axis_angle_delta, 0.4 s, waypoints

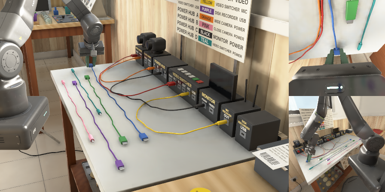R 274 490 35, -15 43 -89, -94 -33 0, 19. Camera 549 -1052 534, -1 92 -40, 100 1 0

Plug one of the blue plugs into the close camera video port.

position: 4.0 0.0 4.0; rotation: -0.16 -0.03 -0.99 15.6; gripper: 0.0
